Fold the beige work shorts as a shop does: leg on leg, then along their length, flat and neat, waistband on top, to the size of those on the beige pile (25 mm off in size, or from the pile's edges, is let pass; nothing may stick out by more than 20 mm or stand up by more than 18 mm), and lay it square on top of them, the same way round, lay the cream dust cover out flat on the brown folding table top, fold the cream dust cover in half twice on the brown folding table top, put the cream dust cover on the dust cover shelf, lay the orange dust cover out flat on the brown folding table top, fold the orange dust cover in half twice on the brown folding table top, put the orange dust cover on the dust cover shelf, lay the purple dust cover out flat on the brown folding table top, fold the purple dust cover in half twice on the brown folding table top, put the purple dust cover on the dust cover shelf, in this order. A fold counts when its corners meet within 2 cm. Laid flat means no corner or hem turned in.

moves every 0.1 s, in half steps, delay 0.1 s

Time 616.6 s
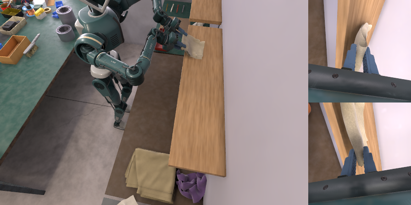C559 R550680459588547504547412491016e478661385 L556680487583548471548413491016e500646577

R512456497501500506500e501466506 L510452497501500506500
R508456498501500506500 L508452498502500508500
R504452500501498506500 L504452500502500508500
R503454501501498509500 L500452500502500508500
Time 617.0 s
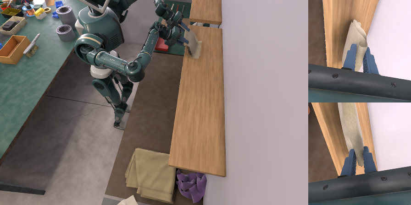C559 R553671458586551505551415490016e479655387 L558670486580552472552415490016e498639575

R500454500502500511500 L497452499501500509500
R497452502502500511500 L497454499502500511500
R494452501502500511500 L497454502502500511500
R492454502502500511500 L494454501502498511500
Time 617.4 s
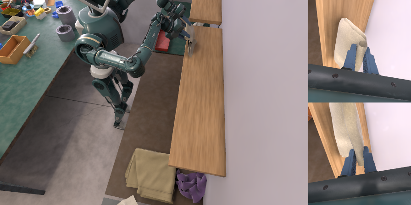C559 R552660459582558506558419490016e479648389 L557660486576558472558419489016e497634574

R486456504503500510500 L485454502502500511500
R478458506502502508500 L479460503502500508500
R475466505501502506500 L475466505501500506500e488476500
R473474506501500506500 L473474506501500506500
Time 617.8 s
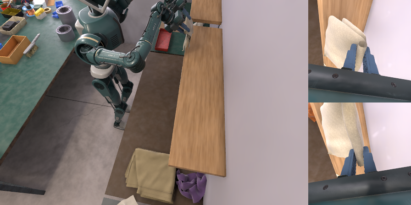C559 R549651459577563506563423488016e479643391 L554650486572564473564424489016e495629573

R477484504 L478482506501500506500
R485488502499500503500 L486490504
R494494501 L494496501
R498498501501500502500
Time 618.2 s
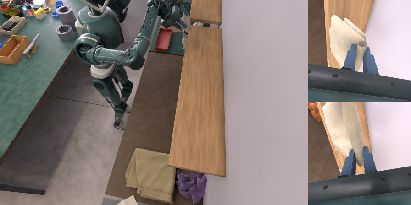C559 R544647460576565506565425488016e478641392 L549647487570567473566426488016e494628573

L500500500
hold
hold
hold
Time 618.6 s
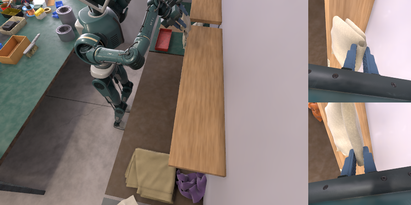C559 R544647460575566507566426488016e478641392 L549647487570567473566426488016e494628573

hold
hold
hold
hold
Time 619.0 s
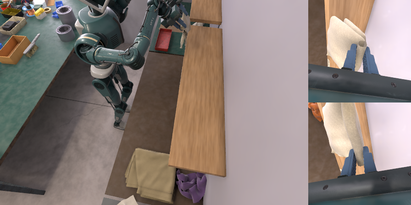C559 R544647460575566507566426488016e478641392 L549647487570566473566426488016e494628573

hold
hold
hold
hold
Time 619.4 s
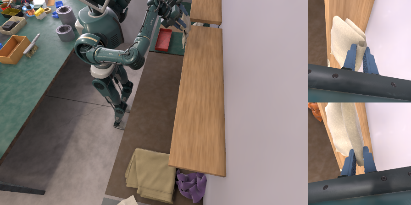C559 R544647460575566507566426488016e478641392 L549647487570566473566426488016e494628573

hold
hold
hold
hold
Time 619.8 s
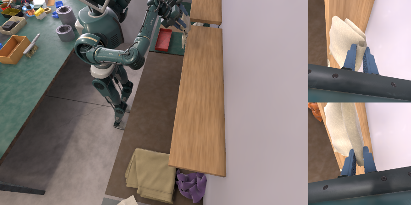C559 R544647460575566507566426488016e478641392 L549647487570566473566426488016e494628573

hold
B497500500
B488501500
B475503500
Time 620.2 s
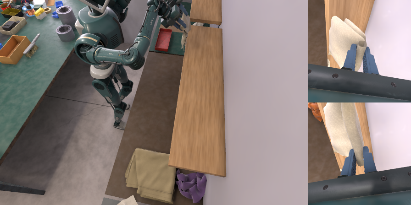C559 R544648460575566507566426488016e476641392 L549647488570567473566426488016e492628574

B461504500
B450505500
B443506500
B440506500
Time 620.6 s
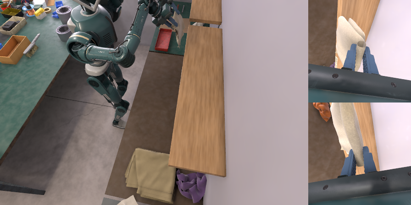C559 R526647465575566507566426488016e457641398 L531647493570567473566426488016e472628580

B441506500
B445505500
B453505500
B463504500
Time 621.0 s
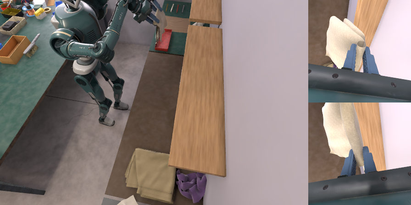C559 R501647472575565506566426488016e433641404 L506647500570566473566426488016e449628586

B476502500
B490501500
hold
hold
